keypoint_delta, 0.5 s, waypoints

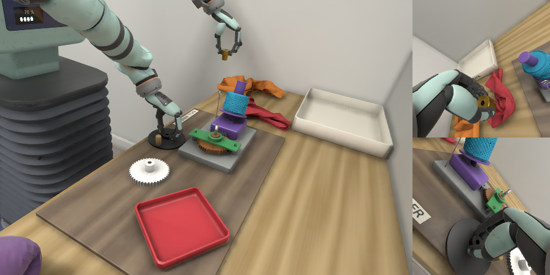R -61 352 585, 0 100 0, 91 0 -42, 19, tips 13 21 105, 18 51 106, 4 54 106. L 80 169 794, 0 100 0, -100 0 4, 21, tips 13 -21 105, 18 -54 105, 4 -55 105. Base. Camera 1141, 6 52 85, 99 -11 0

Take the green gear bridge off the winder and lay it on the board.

R500474500478500510524500489t500487499i500518499m500516499 L500500500514499500485499501t502485496i499509497m500505498
